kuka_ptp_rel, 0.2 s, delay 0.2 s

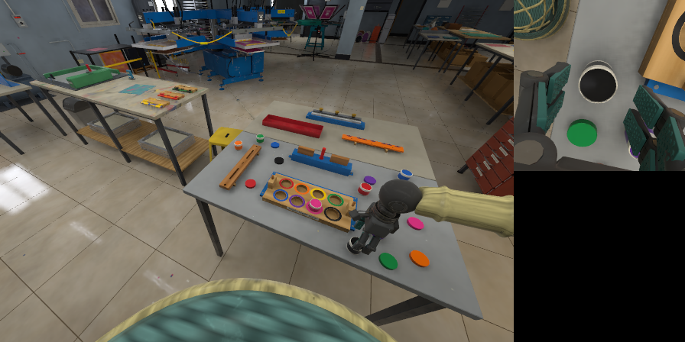R joints 117 65 51 137 87 72 -9, 498 -265 87, 0 1 -100, 98 -20 0, 72. Torso joints 685. Base. Head 14 43. Camera 130 19 679, 70 18 -69, 24 -97 0

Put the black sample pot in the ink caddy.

PTP_REL {A1 -1.54, A2 -0.42, A3 -1.09, A4 -0.31, A5 -2.19, A6 -1.46, A7 0.61}
